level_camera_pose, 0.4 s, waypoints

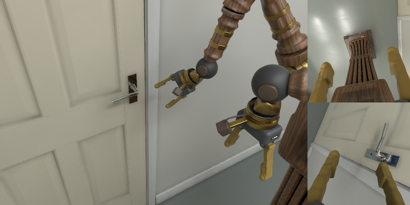R 47 626 832, -64 73 25, -49 -64 59, 71. L 225 500 424, 0 100 0, -50 0 87, 100. Camera 1701, 1 62 78, 100 -1 0
R512657458436573525451436559071 L556625356500600500450500587100

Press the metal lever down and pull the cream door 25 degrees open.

R496663463412541526471413539064
